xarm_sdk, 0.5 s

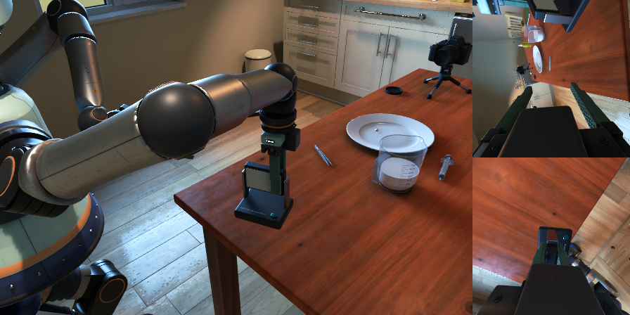R 454 -364 150, 0 -1 -100, -92 -39 0, 20. L 400 -140 196, 87 -20 -45, -43 11 -89, 80. Camera 4 -794 614, 53 66 -53, 76 -65 -5
right.set_servo_cartesian([453.9, -364.5, 150.5, -180.0, -0.3, -66.8])
right.set_gripper_position(209)
left.set_servo_cartesian([399.9, -139.8, 195.8, -116.5, 0.6, -103.5])
left.set_gripper_position(850)

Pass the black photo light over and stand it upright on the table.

right.set_servo_cartesian([456.8, -323.4, 154.5, -180.2, 0.0, -45.3])
right.set_gripper_position(0)
left.set_servo_cartesian([389.8, -166.1, 181.1, -105.4, 0.2, -121.8])
